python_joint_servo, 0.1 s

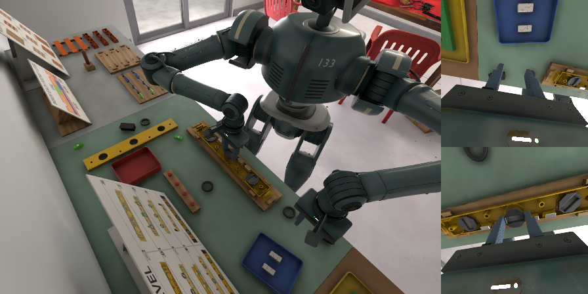R joints 78 39 -90 131 -102 90 111, 309 -108 56, 0 1 -100, -34 -94 -1, 41. L joints 109 44 -115 103 -79 76 -145, 459 206 113, 0 -1 -100, -34 -94 1, 45. Torso joints 367. Base. Camera 776 105 707, -56 -30 -77, -52 85 5
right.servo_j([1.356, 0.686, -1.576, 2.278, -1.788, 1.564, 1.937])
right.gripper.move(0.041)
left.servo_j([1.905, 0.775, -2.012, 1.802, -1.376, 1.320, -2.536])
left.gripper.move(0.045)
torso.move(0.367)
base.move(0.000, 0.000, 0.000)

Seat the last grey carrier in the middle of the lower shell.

right.servo_j([1.338, 0.687, -1.586, 2.265, -1.799, 1.551, 1.924])
right.gripper.move(0.032)
